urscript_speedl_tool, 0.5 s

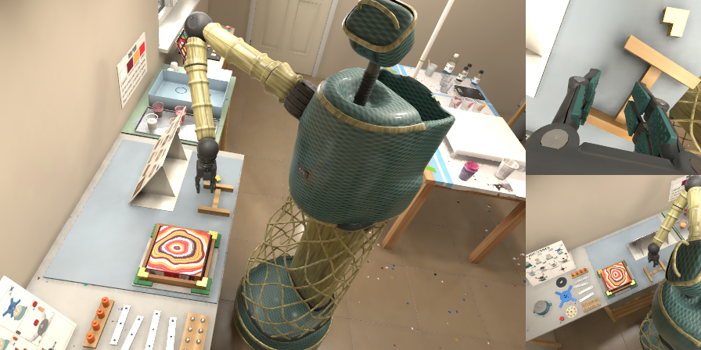R -65 1181 1135, 0 100 5, 99 -1 17, 46. Base. Camera 2067, 11 68 72, 99 -16 0

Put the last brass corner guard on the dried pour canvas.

speedl(in_tool([0.135, 0.050, 0.014, 0.01, -0.15, -0.16]), a=5)
rq_move(144)
set_base([0.000, 0.000, 0.000])
